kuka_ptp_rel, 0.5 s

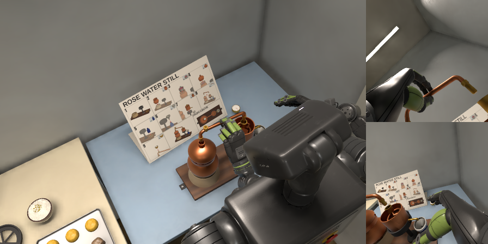R joints -33 40 30 121 89 -44 20, 373 -316 221, 27 78 -56, 96 -28 7, 96, tips 15 -12 123, 21 104 125, 4 106 125, -12 107 121, -28 104 102. L joints 9 3 -65 100 63 61 -89, 412 -77 309, 100 0 -1, -1 10 -99, 6, tips 15 -34 124, 23 -55 125, 6 -55 125, -10 -43 56, -22 -41 51. Torso joints 467. Base. Camera -156 312 1274, 54 -23 -81, -49 -87 -9

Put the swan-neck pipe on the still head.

L: PTP_REL {A1 -0.45, A2 -0.06, A3 0.25, A4 -0.67, A5 0.51, A6 -0.52, A7 -0.30}
L: GRIP(0.0)
